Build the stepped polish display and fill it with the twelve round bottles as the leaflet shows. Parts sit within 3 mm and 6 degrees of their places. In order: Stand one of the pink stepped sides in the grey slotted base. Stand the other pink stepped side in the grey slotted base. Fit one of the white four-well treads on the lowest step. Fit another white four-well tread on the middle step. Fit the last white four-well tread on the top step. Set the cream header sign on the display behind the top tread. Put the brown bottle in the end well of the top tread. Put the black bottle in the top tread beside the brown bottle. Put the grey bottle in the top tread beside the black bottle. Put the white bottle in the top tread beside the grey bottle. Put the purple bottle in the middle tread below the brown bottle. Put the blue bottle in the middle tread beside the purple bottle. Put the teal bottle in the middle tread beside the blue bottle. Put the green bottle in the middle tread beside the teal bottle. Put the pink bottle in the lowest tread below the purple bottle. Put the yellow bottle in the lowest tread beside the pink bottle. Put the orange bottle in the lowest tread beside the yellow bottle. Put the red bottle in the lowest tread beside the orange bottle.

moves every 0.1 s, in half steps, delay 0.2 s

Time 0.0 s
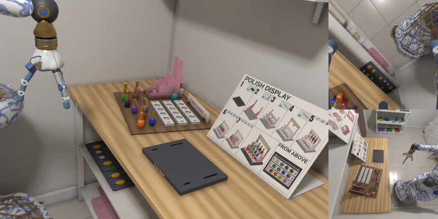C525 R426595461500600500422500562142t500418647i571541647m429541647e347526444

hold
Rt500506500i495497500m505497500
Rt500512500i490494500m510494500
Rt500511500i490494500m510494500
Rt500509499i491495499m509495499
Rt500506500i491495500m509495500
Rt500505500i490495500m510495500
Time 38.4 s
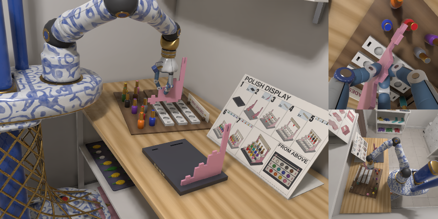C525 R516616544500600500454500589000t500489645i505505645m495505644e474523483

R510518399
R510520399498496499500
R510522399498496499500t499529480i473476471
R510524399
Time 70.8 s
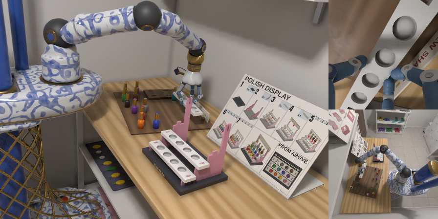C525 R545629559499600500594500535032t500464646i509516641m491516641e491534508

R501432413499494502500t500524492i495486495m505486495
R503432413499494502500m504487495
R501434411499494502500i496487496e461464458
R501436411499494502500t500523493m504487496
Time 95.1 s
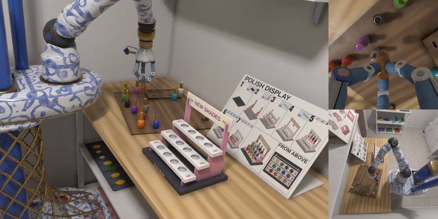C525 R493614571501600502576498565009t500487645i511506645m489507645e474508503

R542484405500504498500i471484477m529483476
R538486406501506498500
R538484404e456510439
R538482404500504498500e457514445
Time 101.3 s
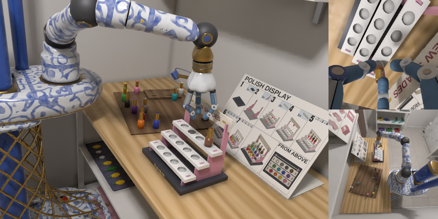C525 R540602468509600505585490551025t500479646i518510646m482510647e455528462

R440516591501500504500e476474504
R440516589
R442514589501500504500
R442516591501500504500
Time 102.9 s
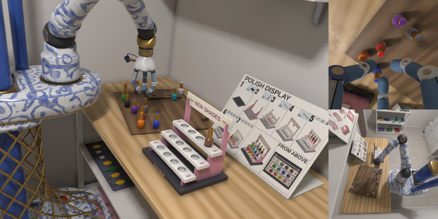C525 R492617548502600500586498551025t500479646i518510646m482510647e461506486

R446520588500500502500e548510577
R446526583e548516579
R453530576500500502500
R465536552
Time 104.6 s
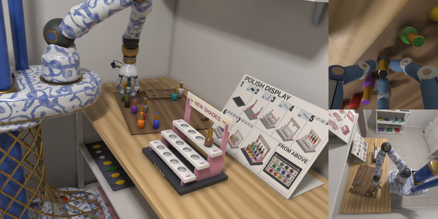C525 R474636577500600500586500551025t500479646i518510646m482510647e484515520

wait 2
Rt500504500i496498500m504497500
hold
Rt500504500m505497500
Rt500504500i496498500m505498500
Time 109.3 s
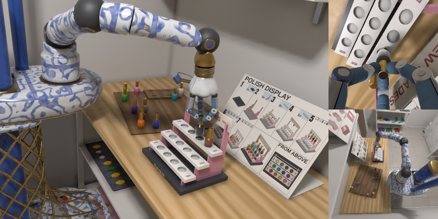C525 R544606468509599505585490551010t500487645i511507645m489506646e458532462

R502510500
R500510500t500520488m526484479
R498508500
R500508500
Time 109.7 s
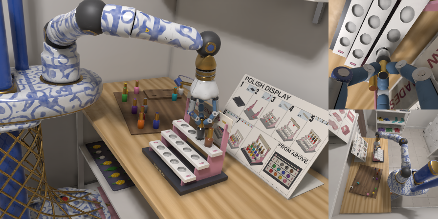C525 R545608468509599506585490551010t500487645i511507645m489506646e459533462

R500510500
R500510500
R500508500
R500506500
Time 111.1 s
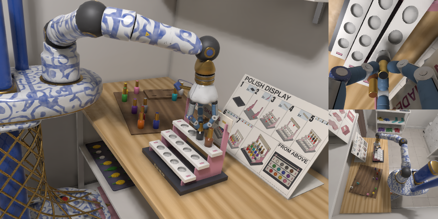C525 R545611468509599505585490551015t500484646i514508646m487507646e459535462

hold
hold
hold
Ri499500500
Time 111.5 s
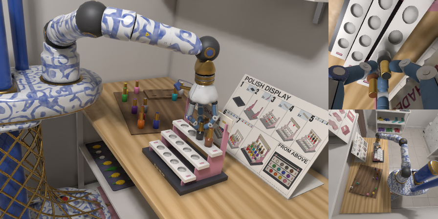C525 R545611468509599505585490551021t500482646i517510646m485508646e459535462

hold
hold
hold
R498478499
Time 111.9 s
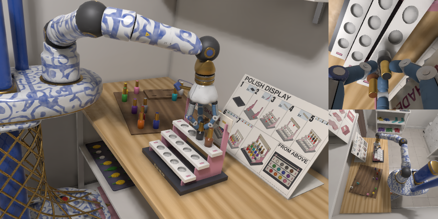C525 R545611468509599505585490551021t500482646i516510646m485508646e459535462

R494456500
R484454504
R474464513t500499500i501500500m498502500
R461480534500496502500
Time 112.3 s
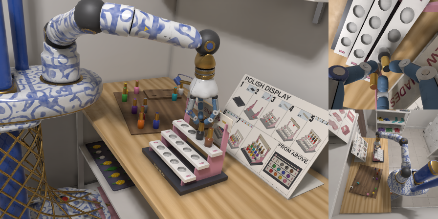C525 R544605468509599505585490551020t500482646i516510646m485508646e458532462

R448494556499496502500t500498501i502500501m498502500e465474492
R442506572499496502500
R440512581499494502500i501501500
R440516583499494504500
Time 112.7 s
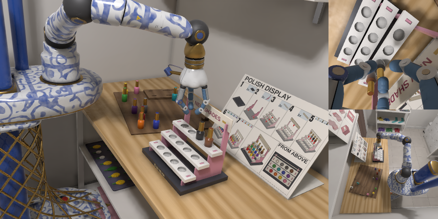C525 R535602477508600505584491553024t500480646i517510646m483510646e451526461

R440518583499494504500
R443520586501494504500
R446520588501494504500
R453520592499494504500
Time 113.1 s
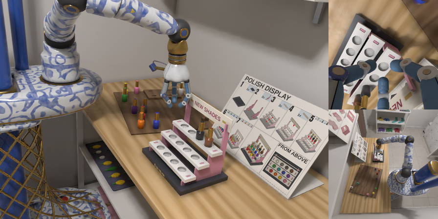C525 R522606495506600503582493557025t500479647i518511646m482511646e446519462

R460522595499494504500
R466524595499492504500e540496527
R470524596499492504500e547500530
R471524598501494504500e551500539
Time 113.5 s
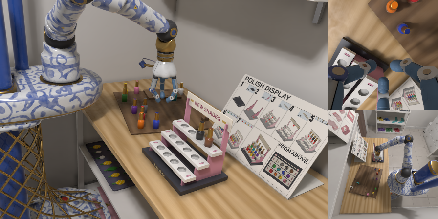C525 R512611517504600502579496561025t500479647i518511646m482511646e452515469

R470524596500494502500e555502546
R470522596499494502500
R470522596499494502500
R470524596499494502500
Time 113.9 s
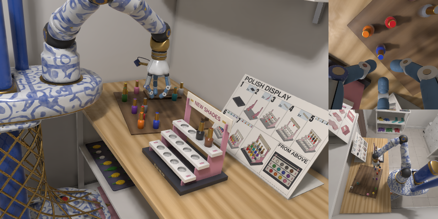C525 R505616539502600501576498565025t500479647i518511646m482511646e464514479

R470526594500496502500
R473530589500496502500
R476534578
R482536554
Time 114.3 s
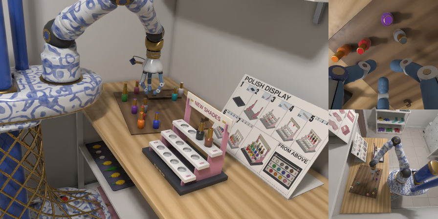C525 R499622559500600500574500568025t500479647i518511646m482511646e476516494

R491536529
R497522511
R499506504
R500500500
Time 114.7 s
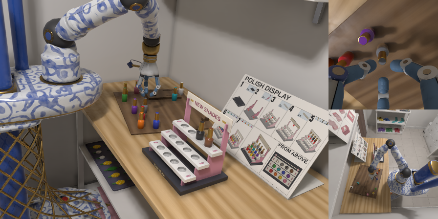C525 R497629567500600500573500568025t500479647i518511646m482511646e482520501

hold
hold
hold
R493508498
R489518497e507514496
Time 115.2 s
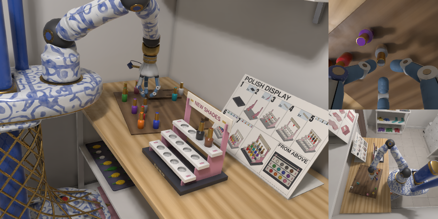C525 R497629567500600500573500568025t500479647i518511646m482511646e482520501

R491522498e510516498
R498522499
R500520500
R500518500
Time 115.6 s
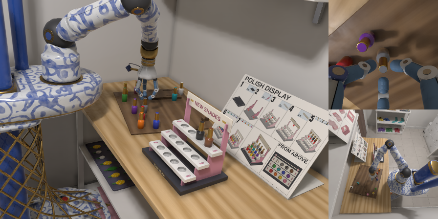C525 R495633567500600500573500568025t500479647i518511646m482511646e484522501

R500510500
hold
hold
Rt500503500i499499500m502499500
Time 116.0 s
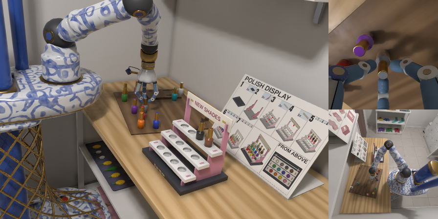C525 R495636567500600500573500568025t500479647i518511646m482511646e485525502

Rt500505500i497498500m504497500
Rt500505500
Rt500505500i497498500m504497500
Rt500504500i496498500m504498500
hold
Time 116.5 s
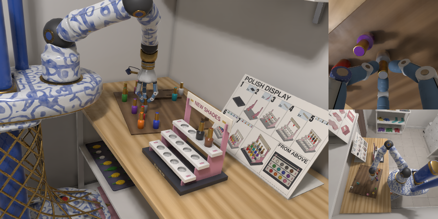C525 R495636567500600500573500568017t500484647i515509646m486508647e485525502

Rt500500499i496498501m500500499
Rt500510495i489493494m513492493
R500496498t500519490i480488486m522487485
R502478493t500515493i485491489m518490489
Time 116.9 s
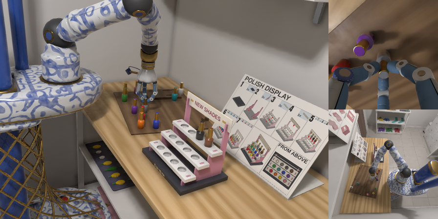C525 R495636567500600500573500568012t500487646i512507647m487507647e485525502

R508456484500502500500t500512494i487492491m515491491
R518442463502504500500t500511495i487493492m514491492
R526436440502504500500t500511494i487492492
R530438422501504498500t500513493i485491490m516490490
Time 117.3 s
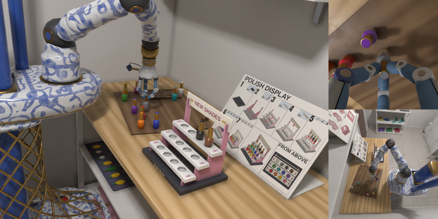C525 R496630564500600500574500567011t500488646i512507646m488507646e482521500

R533444416501506498500t500514493i484491490m517489489
R534452413501506498500t500514492i483490489m518488488
R535458409501506498500
R535464407501506498500
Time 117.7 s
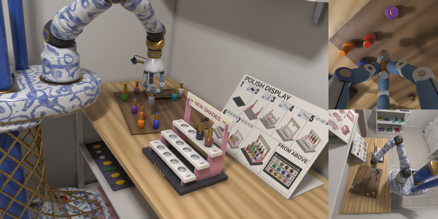C525 R503617547502600502577497564010t500488646i512507646m488507646e469514486

R534470405501508498500
R534472403501508498500t500515492i482490488
R536474403501508498500m519488487e454512458
R536476403501508496500i482489488e462516462
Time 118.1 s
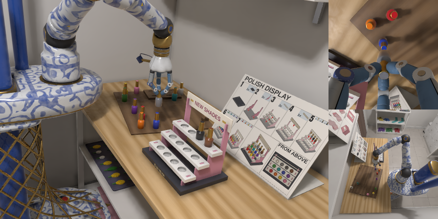C525 R511608524504600504580494560010t500488646i512507646m488507646e453512472

R540478404501506496500
R545480406501506496500
R550482409500506498500
R556486412500506498500
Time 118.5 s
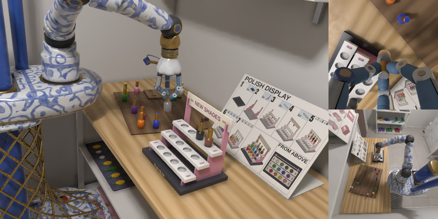C525 R519604505506600505583492556010t500488646i512507646m489507646e447515465

R559488413499506496500
R559496422499504496500
R554504435500504498500
R542516461
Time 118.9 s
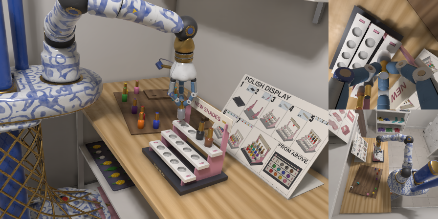C525 R530601485508600506585490552010t500488646i512507646m489507646e448521462

R529526483
R516518496
R504506501t500512494i484491490m516489490
R500500500t500510495i487493492m513490492
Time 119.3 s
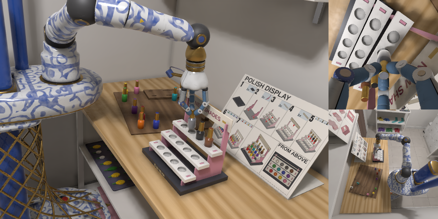C525 R538605478508600506585490551010t500488646i512507646m489507646e453527461

R500500500500500498500
hold
hold
R500504498
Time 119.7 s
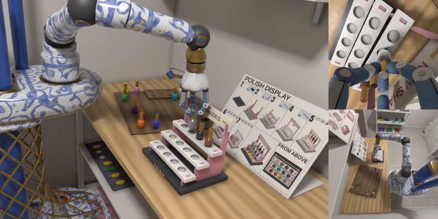C525 R538606478509599506585490551011t500488646i512507646m488507646e454527461

R501512498
R501514498
R500512500
R500512500
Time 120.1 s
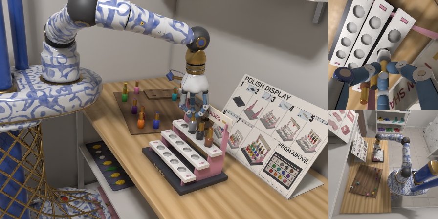C525 R539607477509599506585490551011t500488646i512507646m488507646e454528461

R500512500
R500510500
R500508502
hold
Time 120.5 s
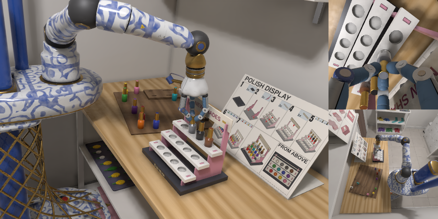C525 R539610477509599506585490551011t500488646i512507646m488507646e454529461

R498502500
hold
hold
Rt500509496i490494494m511492494
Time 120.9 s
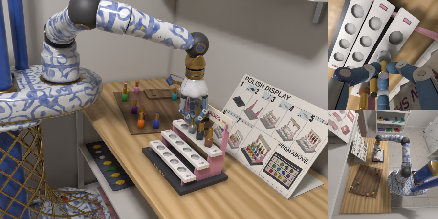C525 R538611477509599506585489551011t500488646i512507646m488507646e455530461

Rt500503499i496498498m504497498
Rt500499500i501500500m499500500
Rt500499500i501501500m499501500
Rt500498500i501501500m499501500
Rt500498500i502501500m498501500
Rt500494500i504502500m496502500
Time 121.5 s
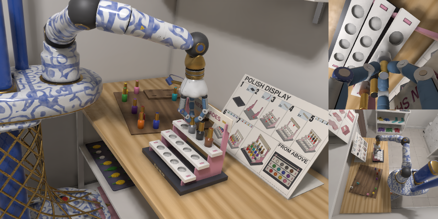C525 R538611477509599506585489551015t500486647i514509646m486508647e454530461

Ri505502500m496502500
Rt500496500i503501500
hold
Rt500499500
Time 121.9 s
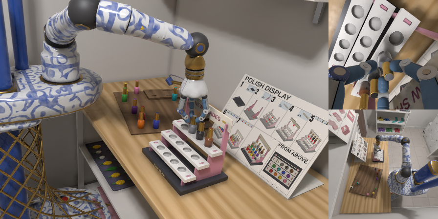C525 R538611477509599506585489551024t500480647i518510646m483510647e454530461

hold
Ri500500501
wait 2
R498476499
R496452499
R488442509
R479442524
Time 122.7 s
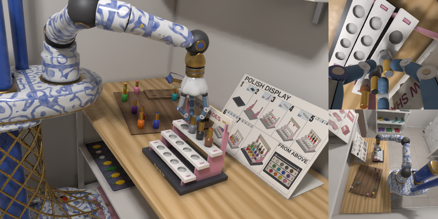C525 R538608477509599505585490551026t500479647i518511647m482510647e454529461

R476440551
R478444576502500500500e488464517
R484456595
R493472603502500500500
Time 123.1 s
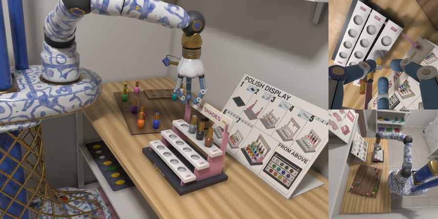C525 R534595485510599505585489551026t500479647i518510647m482510647e450521463

R498492610
R502508609504500499500
R504518608
R506524606
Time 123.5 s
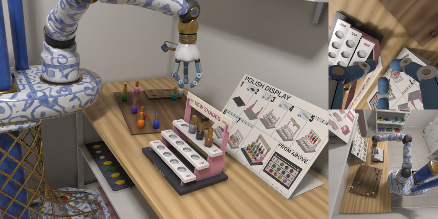C525 R533590508510599506585488551026t500479647i518511647m482510647e452514469

R506526606503500497500
R506526606
R506528606e552514545
R508528605504498499500e553516549
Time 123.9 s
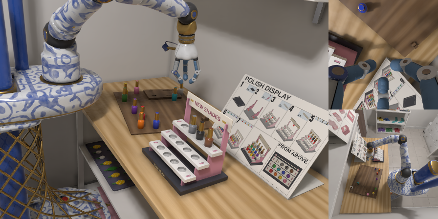C525 R534596534512599508585486550026t500479647i518511647m482510647e465514481

R506528606e550514553
R506528606503500497500e548514560
R506528606e546518563
R505528604503500497500
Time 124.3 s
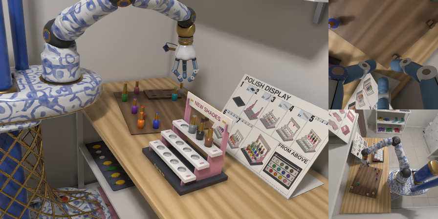C525 R536602554512599509585485551026t500479647i518511647m482510647e474516489

R505528604
R504528606
R504528606503500497500
R504528606
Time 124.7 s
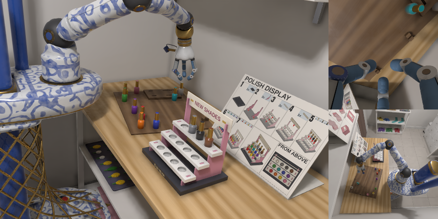C525 R537608577513599511585483550026t500479647i518511647m482510647e484521504

R503528604
R504528606501500498500
R504530606503500497500
R505532604
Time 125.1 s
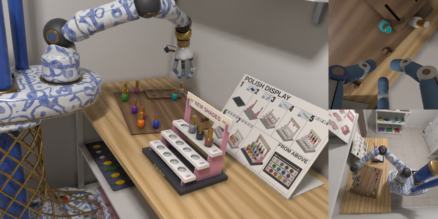C525 R538616604514598512585482550026t500479647i518511647m482510647e492530528

R506536598
R504538590
R504540565
R503540536
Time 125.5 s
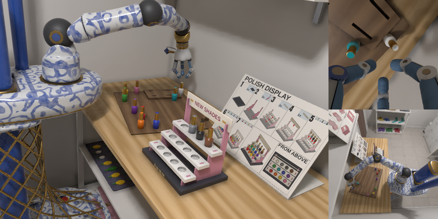C525 R539624625515598512584481550026t500479647i518511647m482510647e493541548

R501526514
R501508504501500498500
hold
hold
